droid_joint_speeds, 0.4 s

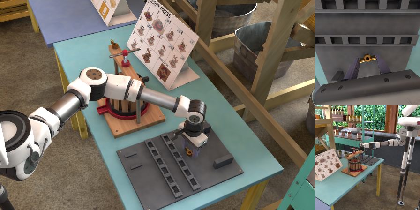R joints -45 84 102 81 94 77 129, 819 42 26, 0 0 -100, -24 97 0, 47. Torso joints 682. Base. Camera 339 -625 1135, 31 61 -73, 91 -42 3

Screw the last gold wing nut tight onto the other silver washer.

[-0.10, 0.24, -0.17, 0.16, -0.18, 0.20, -0.31, 0.66, 0.000, 0.000, 0.000, 0.000]
